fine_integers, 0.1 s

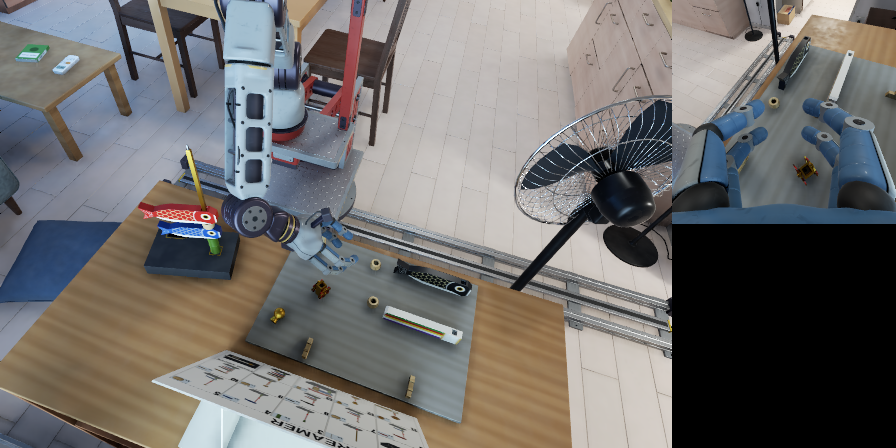R 742 334 137, -36 71 -61, 90 44 -2, 42, tips 19 -29 147, 18 29 147, -18 29 146, -18 -29 147. Base. Camera 1245 404 854, -62 -12 -78, -30 95 9
74247,33422,13728,-12187,-19374,-5734,4170,1854,-2887,14656,1842,2883,14656,-1842,2905,14622,-1842,-2869,14674,0,0,0

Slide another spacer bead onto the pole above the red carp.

70855,36933,11304,-11549,-19003,-5977,4220,1854,-2937,14652,1842,2911,14651,-1842,2914,14616,-1842,-2876,14668,1,17,0
